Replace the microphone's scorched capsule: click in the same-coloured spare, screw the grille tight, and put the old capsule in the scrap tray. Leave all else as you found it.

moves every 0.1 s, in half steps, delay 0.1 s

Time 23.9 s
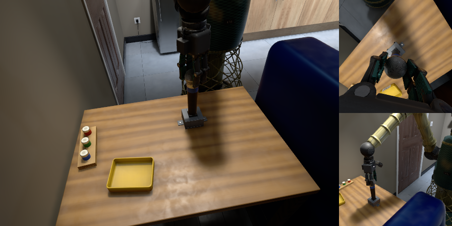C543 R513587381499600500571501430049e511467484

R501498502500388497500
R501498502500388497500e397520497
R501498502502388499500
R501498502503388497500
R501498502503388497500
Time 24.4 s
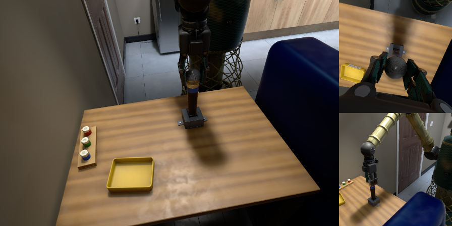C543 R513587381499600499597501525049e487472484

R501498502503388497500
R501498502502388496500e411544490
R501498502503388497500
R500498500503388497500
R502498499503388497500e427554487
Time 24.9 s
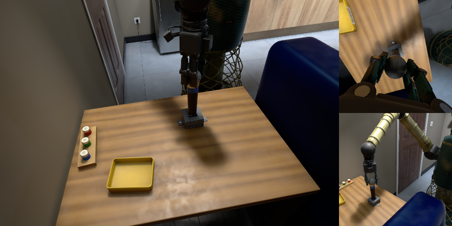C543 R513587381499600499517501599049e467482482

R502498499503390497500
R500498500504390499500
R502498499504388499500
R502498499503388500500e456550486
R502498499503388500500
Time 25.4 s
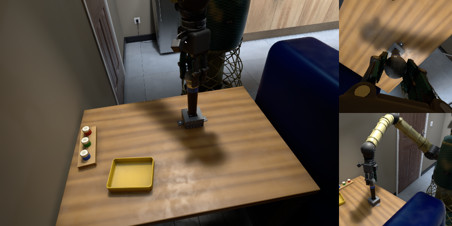C543 R513587381500600499431501572049e451495479

R502498499501388502500
R502498499501388502500e471542488
R502498499501392502500
R502498499501400502500
R502498499500418500500
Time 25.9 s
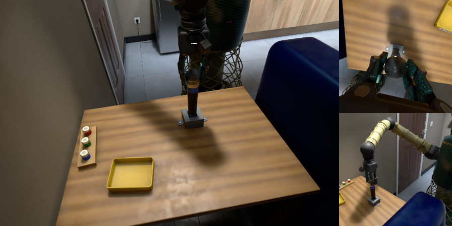C543 R513587381501600500402501478049e443506477

R502498499500456500500
hold
hold
R501500502500500500500
hold
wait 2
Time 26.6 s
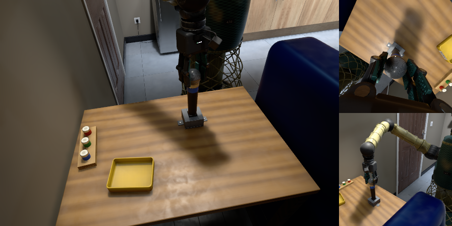C543 R513587381501600500413501451049e442507476

hold
R500500500500500500511
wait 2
R501498502
R503498500498524501500
R503498500500564503500
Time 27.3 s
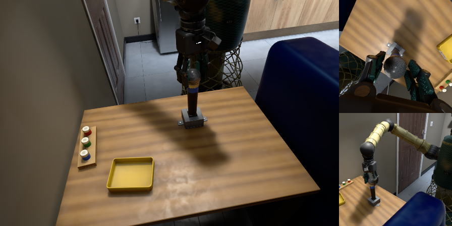C543 R513587381501600500412501453060e443506477

R503496500501596502500e524468506
R503496500500608500500
R500498500500610500500
R500498500498612501500e530460511
R501498502498612501500
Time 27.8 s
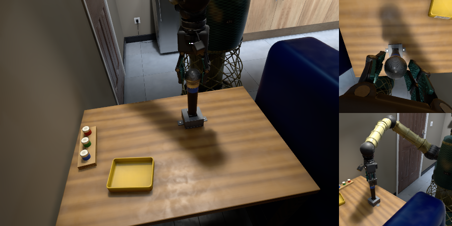C543 R513587381500600500409500541060e451497479

R501498502500612500500
R501500502500612500500
R501500502500612500500e549456510
R501498502501612502500
R500498500500612503500e558456508
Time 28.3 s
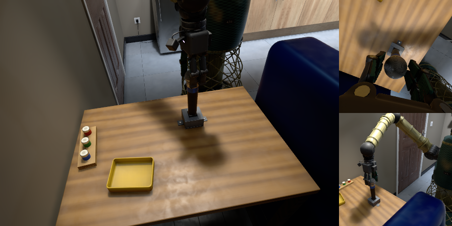C543 R513587381501600500490500599060e463485481

R500498500500612503500
R501498502500612500500
R501498502500612500500
R500500500498610501500
R500500500500610503500
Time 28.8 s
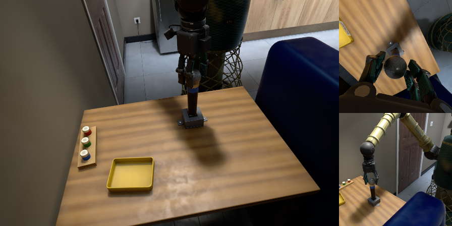C543 R513587381500600500586500550060e482473483

R501498502501612502500e583472504
R501498502500612500500
R498500501498612501500
R500500500500612503500
R503500500501610502500
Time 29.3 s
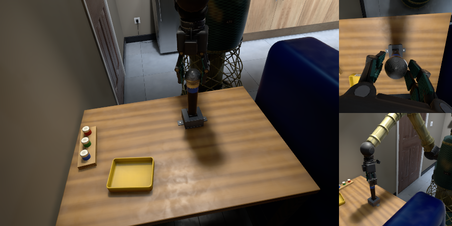C543 R513586381500600500591500460060e506467484

R500500500500592500500e572496498
R498500501500562500500
R498498501500532500482
R502498499501512502500
R500498500500492500500
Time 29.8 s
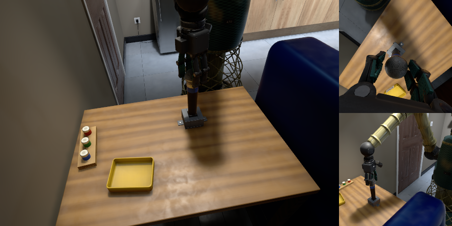C543 R513586381500600500552500414055e519466484

R500500503500468500500
R500500503500440500500
R500500503500410500500
R500500503502392499490e402510501
R500500503502386499500
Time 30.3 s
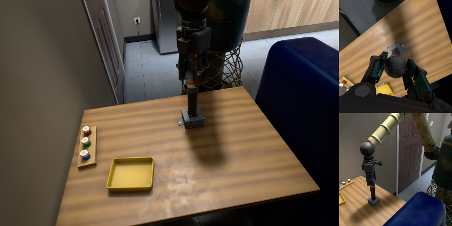C543 R513586381500600500587500450049e504467484

R500500503502384499500
R500498503502386499500
R500498503502386499500
R500498503502386499500e406538492
R500498503502384499500
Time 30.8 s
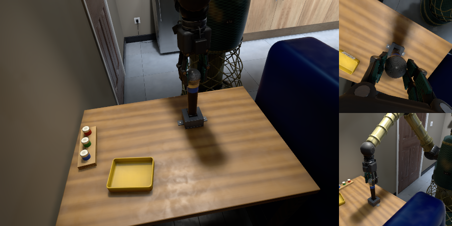C543 R513586381499600499587501550049e480474483

R500498503502384499500
R498496501502386499500
R498496501502386499500
R498496501502386499500e430554487
R498496501503386500500
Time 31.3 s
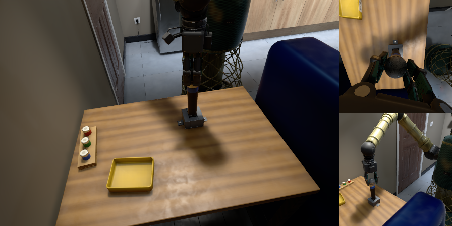C543 R513586381500600499500501600049e461485481

R500496500503386500500
R500496500503386500500
R500494500503386500500e456550486
R500494500503388500500
R500494500501388502500
